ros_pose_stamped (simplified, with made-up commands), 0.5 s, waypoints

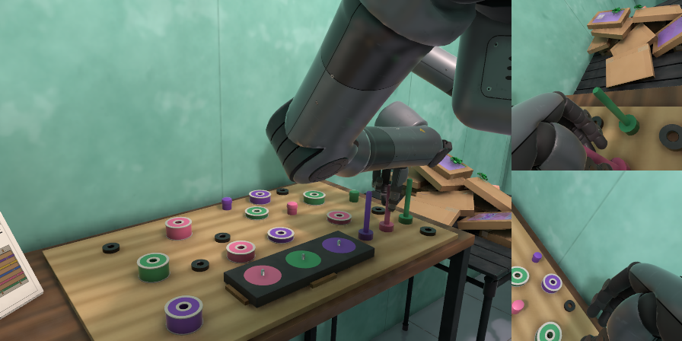R 595 -287 244, 0 0 -100, 96 27 0, 21, tips 17 28 124, 25 66 124, 6 66 125, -13 40 67. L 416 -268 80, 0 0 -100, -64 77 0, 16, tips 17 -31 123, 25 -63 124, 6 -63 124, -13 -40 67. Camera -78 562 447, 72 -63 -31, -66 -75 0
right_pose: {position: {x: 0.5947, y: -0.2869, z: 0.2443}, orientation: {x: 0.605, y: 0.797, z: -0.001, w: 0.002}}
right_gripper: {position: 0.0209}
right_thumb: {thumb_x: 0.0172, thumb_y: 0.0282, thumb_z: 0.1238}
right_index: {index_x: 0.0252, index_y: 0.0658, index_z: 0.1245}
right_middle: {middle_x: 0.0056, middle_y: 0.0655, middle_z: 0.1248}
right_ring: {ring_x: -0.0131, ring_y: 0.0403, ring_z: 0.0672}
left_pose: {position: {x: 0.4162, y: -0.2678, z: 0.0801}, orientation: {x: -0.341, y: 0.940, z: 0.000, w: 0.002}}
left_gripper: {position: 0.0158}
left_thumb: {thumb_x: 0.0171, thumb_y: -0.0305, thumb_z: 0.1232}
left_index: {index_x: 0.0250, index_y: -0.0630, index_z: 0.1245}
left_middle: {middle_x: 0.0056, middle_y: -0.0626, middle_z: 0.1243}
left_ring: {ring_x: -0.0131, ring_y: -0.0402, ring_z: 0.0665}

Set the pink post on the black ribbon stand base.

right_pose: {position: {x: 0.5945, y: -0.2871, z: 0.2444}, orientation: {x: 0.605, y: 0.797, z: -0.001, w: 0.002}}
right_gripper: {position: 0.0212}
right_thumb: {thumb_x: 0.0171, thumb_y: 0.0279, thumb_z: 0.1242}
right_index: {index_x: 0.0250, index_y: 0.0657, index_z: 0.1250}
right_middle: {middle_x: 0.0056, middle_y: 0.0657, middle_z: 0.1249}
right_ring: {ring_x: -0.0131, ring_y: 0.0404, ring_z: 0.0672}
left_pose: {position: {x: 0.4173, y: -0.2677, z: 0.0770}, orientation: {x: -0.341, y: 0.940, z: -0.001, w: 0.001}}
left_gripper: {position: 0.0032}
left_thumb: {thumb_x: 0.0172, thumb_y: -0.0360, thumb_z: 0.1232}
left_index: {index_x: 0.0247, index_y: -0.0547, index_z: 0.1245}
left_middle: {middle_x: 0.0056, middle_y: -0.0542, middle_z: 0.1243}
left_ring: {ring_x: -0.0131, ring_y: -0.0399, ring_z: 0.0673}
